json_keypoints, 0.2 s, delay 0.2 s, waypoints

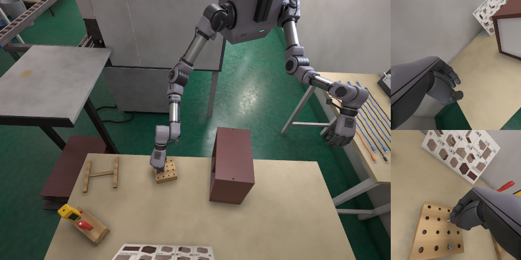R 400 -676 844, 0 -1 -100, 83 -56 0, 0, tips 16 43 123, 21 53 125, 5 52 125, -12 43 56, -28 40 51. L 712 66 1113, 3 -2 -100, -76 65 -4, 16, tips 15 -31 124, 22 -62 125, 5 -62 125, -12 -63 122, -32 -64 110. Base. Camera 918 -746 1855, -54 28 -79, 42 91 3
{"right": {"points": [400.0, -674.5, 963.6, 391.3, -670.0, 843.6, 407.9, -681.2, 843.6], "thumb": [15.8, 43.2, 123.3], "index": [21.0, 53.2, 125.1], "middle": [5.0, 51.7, 124.6], "ring": [-11.8, 43.2, 55.8], "little": [-27.6, 39.6, 50.7]}, "left": {"points": [709.0, 68.8, 1232.4, 698.4, 77.9, 1111.9, 726.1, 54.4, 1113.1], "thumb": [15.0, -31.0, 124.4], "index": [21.8, -62.4, 125.3], "middle": [5.0, -62.3, 125.5], "ring": [-12.2, -63.0, 121.5], "little": [-31.5, -63.7, 109.7]}, "base": [0.0, 0.0, 0.000]}

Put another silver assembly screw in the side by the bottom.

{"right": {"points": [409.3, -666.7, 1021.6, 401.4, -660.6, 901.6, 418.1, -671.7, 901.6], "thumb": [16.8, 52.0, 120.5], "index": [20.1, 45.9, 122.4], "middle": [5.0, 47.2, 122.6], "ring": [-11.6, 42.4, 55.5], "little": [-27.2, 38.7, 51.4]}, "left": {"points": [708.7, 68.9, 1231.6, 698.0, 78.0, 1111.0, 726.1, 54.0, 1112.4], "thumb": [15.3, -30.6, 124.2], "index": [21.4, -62.3, 126.0], "middle": [5.0, -62.4, 125.5], "ring": [-12.6, -63.1, 121.6], "little": [-31.2, -63.7, 109.7]}, "base": [-0.3, 0.0, 0.000]}
